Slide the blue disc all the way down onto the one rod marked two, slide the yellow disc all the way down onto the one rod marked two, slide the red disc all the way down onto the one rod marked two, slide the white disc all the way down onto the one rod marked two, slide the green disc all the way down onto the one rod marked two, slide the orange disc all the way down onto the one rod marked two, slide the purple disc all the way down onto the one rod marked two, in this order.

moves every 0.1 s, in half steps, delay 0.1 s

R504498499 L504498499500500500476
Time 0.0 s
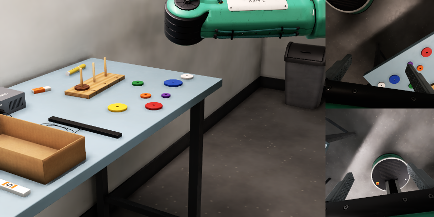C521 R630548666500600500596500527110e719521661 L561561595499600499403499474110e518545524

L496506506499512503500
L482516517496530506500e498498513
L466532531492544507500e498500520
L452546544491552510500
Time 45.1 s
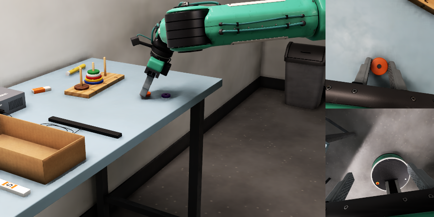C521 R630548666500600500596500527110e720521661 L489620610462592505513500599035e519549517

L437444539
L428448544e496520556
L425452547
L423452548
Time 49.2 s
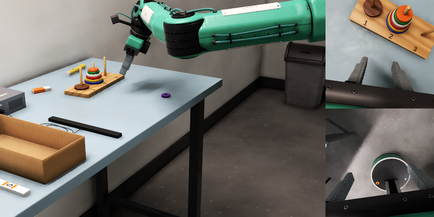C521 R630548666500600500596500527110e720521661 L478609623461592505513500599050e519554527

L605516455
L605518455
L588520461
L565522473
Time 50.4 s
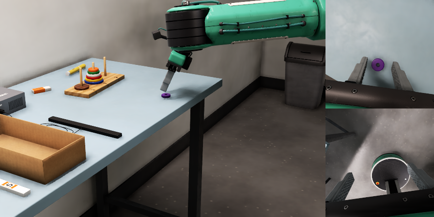C521 R630548666500600500596500527110e720521661 L506620610462592505513500599050e519550516

L504522499
L502510499501500502500
hold
hold
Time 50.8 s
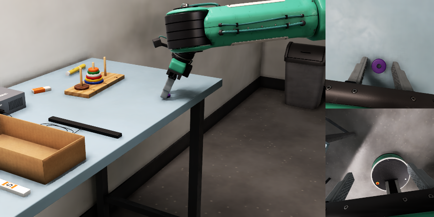C521 R630548666500600500596500527110e720521661 L506623610462592505513500599050e519550517

hold
L502496499500500500468
hold
hold
hold
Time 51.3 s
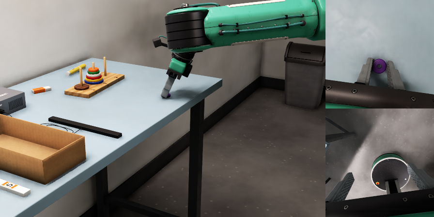C521 R630548666500600500596500527110e720521661 L506623610462592505513500599029e519551517

L500488500
L494472502
L472458512
L443454524
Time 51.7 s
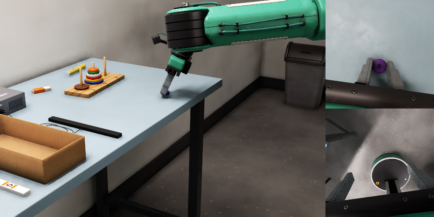C521 R630548666500600500596500527110e720521661 L504618612461592505513500599029e519550517

L423458533
L414462538
L414466538
L413466536e498518556
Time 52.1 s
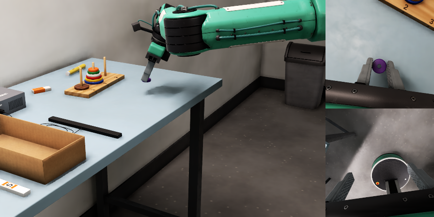C521 R630548666500600500596500527110e720521661 L485611620462592505513500599029e519554524

L411468537
L412468539501500502500
L412470539
L412470539
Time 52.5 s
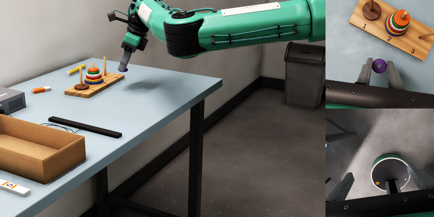C521 R630548666500600500596500527110e720521661 L466604629462593505513500599029e519557538

L414472538
L416474538501500502500
L428480531
L450492521
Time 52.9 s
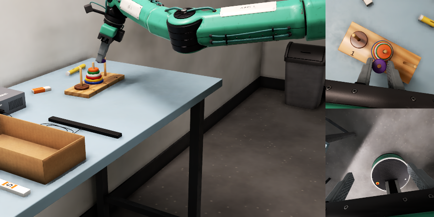C521 R630548666500600500596500527110e720521661 L448600637463593505513500599029e522557558

L472498512
L491498503
hold
hold
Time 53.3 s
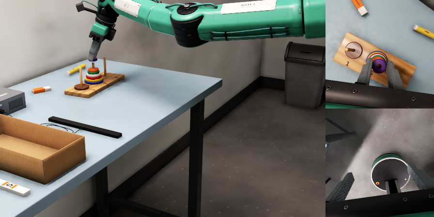C521 R630548666500600500596500527110e720521661 L444600639462592505513500599029e524556563

hold
L504502499
L503508497
L503512497
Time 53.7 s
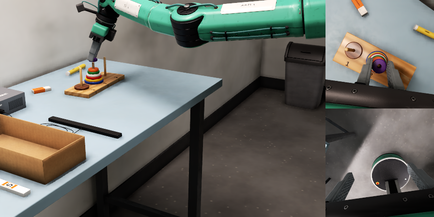C521 R630548666500600500596500527110e720521661 L444601639462592505513500599029e524557563

L501514497
L504516499
L504518499
L503516497
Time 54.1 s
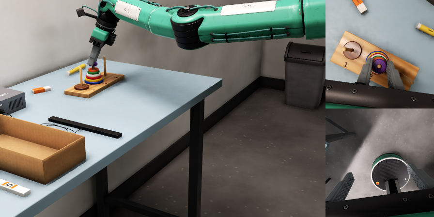C521 R630548666500600500596500527110e720521661 L444605639462592505513500599029e524558563

L503512497
hold
hold
hold
L502500499500500500531
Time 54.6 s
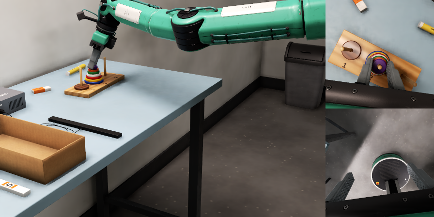C521 R630548666500600500596500527110e720521661 L444607639461592505513500599029e524559563

hold
hold
hold
L505490496
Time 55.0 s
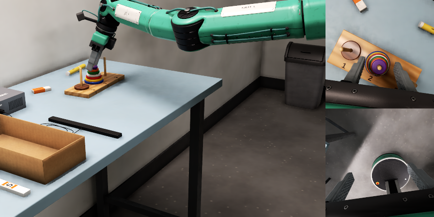C521 R630548666500600500596500527110e720521661 L443608639462592505513500599060e525559564

L505474496
L504456499
L506430498
L508406497500500500540
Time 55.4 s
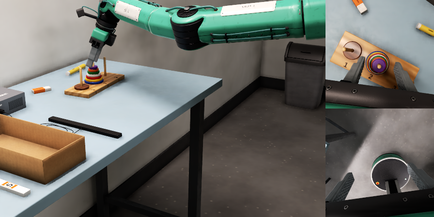C521 R630548666500600500596500527110e720521661 L444601639462592505513500599060e524556563

L513398494500500500540
L518404492500500500540
L518428492e498472494
L514452493
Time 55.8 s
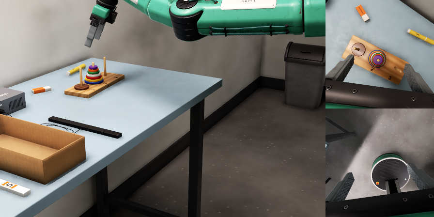C521 R630548666500600500596500527110e720521661 L446581638461592505513500599110e522549561

L509476495
hold
hold
hold
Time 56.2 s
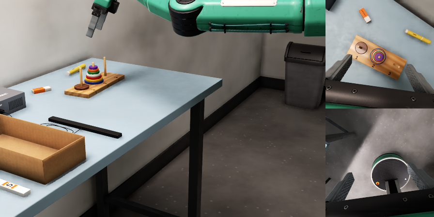C521 R630548666500600500596500527110e720521661 L447577637461592505513500599110e522548561

hold
hold
hold
hold
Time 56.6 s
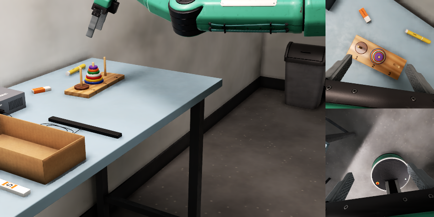C521 R630548666500600500596500527110e720521661 L447577637461592505513500599110e522548561

hold
hold
hold
hold
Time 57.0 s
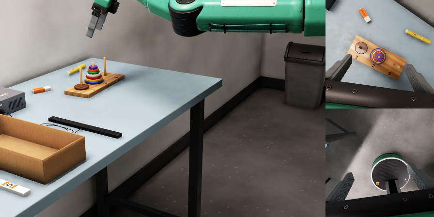C521 R630548666500600500596500527110e720521661 L447577637461592505513500599110e522548561

done
